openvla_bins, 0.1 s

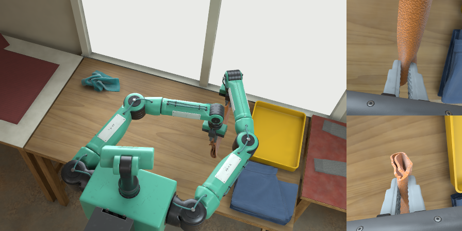R 297 -61 2004, 2 61 79, 92 30 -25, 12. L 199 118 1867, 2 61 79, 92 31 -25, 11. Base. Camera 1780, 3 -59 -81

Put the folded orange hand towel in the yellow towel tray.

129 127 129 128 124 122 16 135 129 128 128 125 123 15 128 128 128
